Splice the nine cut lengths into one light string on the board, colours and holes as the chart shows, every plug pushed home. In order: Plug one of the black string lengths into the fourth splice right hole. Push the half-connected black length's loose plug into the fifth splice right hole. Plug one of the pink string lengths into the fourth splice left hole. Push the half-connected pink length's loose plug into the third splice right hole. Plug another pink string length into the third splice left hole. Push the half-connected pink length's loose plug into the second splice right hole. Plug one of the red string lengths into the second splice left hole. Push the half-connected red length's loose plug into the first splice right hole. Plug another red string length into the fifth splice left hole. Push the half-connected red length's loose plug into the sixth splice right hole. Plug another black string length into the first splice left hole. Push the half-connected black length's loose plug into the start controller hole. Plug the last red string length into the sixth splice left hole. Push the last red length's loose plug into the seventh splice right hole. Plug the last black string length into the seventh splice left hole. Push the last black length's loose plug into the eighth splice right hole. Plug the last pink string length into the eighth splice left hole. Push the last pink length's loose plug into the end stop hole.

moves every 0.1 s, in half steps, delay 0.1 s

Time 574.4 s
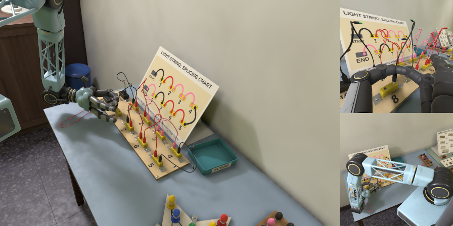C538 R451664472600503495495500400000t500489660i530595676m500506662r470595676e401549459

Rt500506496i500508496m500493496r500508497
Ri500512494r500512494
Rt500507495i500512494m500491494r500511494
Rm500490494
R502500500t500508495i500503498m500489494
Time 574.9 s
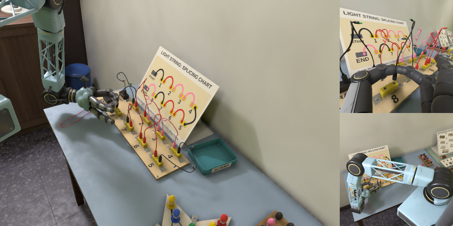C538 R451664472600503494494500400000t500489660i530608670m500507662r470607670e401549459

R512506497i500499500m500488493r500500501
R520512496t500509494i500497501r500498501
R520516496i500497502m500487492r500496502
R512516497t500510494i500496502r500499501
R506510499t500510493i500496503m500485491r500496502
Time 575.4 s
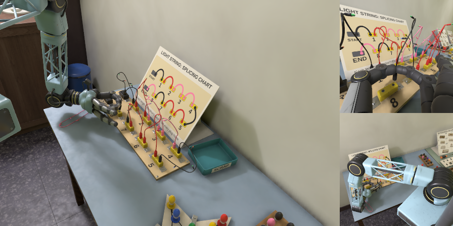C538 R455667471600503494494500400000t500489660i530606671m500507662r470605671e402551458

R502504500i500495503m500485490r500495502
Rt500511493i500495503m500484490r500497501
Ri500495502m500483489r500495502
Ri500496502r500495503
Ri500496502r500494503
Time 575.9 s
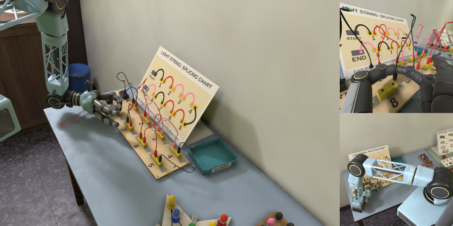C538 R455668471600503494494500400000t500489660i530598675m500507662r470599674e403552458

hold
hold
R500502500
R498504502
R499504504
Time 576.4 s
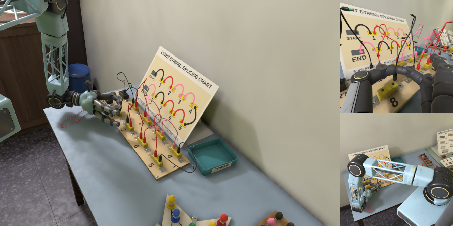C538 R455668471600503494494500400000t500489660i530595676m500507662r470596676e403552458

R499504504
R500504502
R502504500
R504504499
R504506499
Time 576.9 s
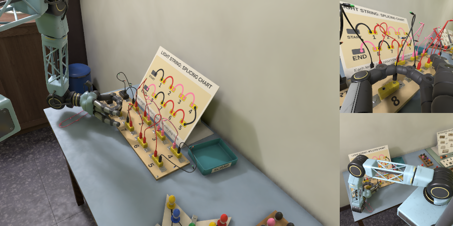C538 R455669472600503494494500400000t500489660i530595676m500507662r470596676e402554458

R500500500t500513491i500499500m500481487r500499500
Rt500514490m500478485
hold
hold
hold
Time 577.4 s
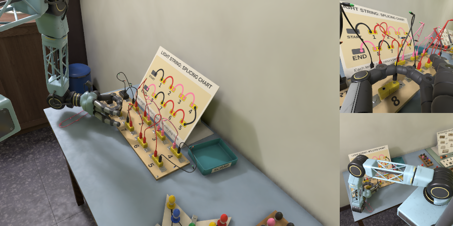C538 R455669472600503494494500400000t500489660i530594676m500507662r470594676e402554458

hold
Rm500479485
R498500500t500511493i500495502m500484490r500495502
R492502502t500507495i500496502m500489493r500496502
R488502501t500506496i500499501m500491495r500499501
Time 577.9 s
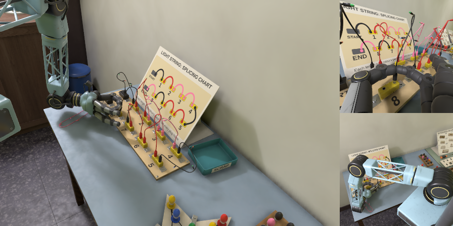C538 R455669472600503494494500400000t500489660i530592677m500507662r470593677e402554458

R488504501i500504499r500504499
R488504503i500506497r500506498
Ri500506497m500492495r500506497
Rt500506496i500506497r500505497
Rr500505497
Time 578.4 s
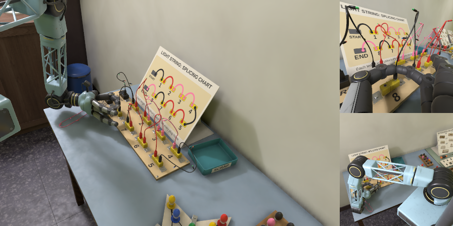C538 R453669473600503494494500400000t500489660i530597675m500507663r470597675e401554458

Ri500504498r500504498
Rt500509494i500506497m500488492r500506497
R498508498t500514490i500506497m500479485r500505497
R498512498t500520485i500501499m500471477r500501499
R498514498i500497501m500470476r500496502
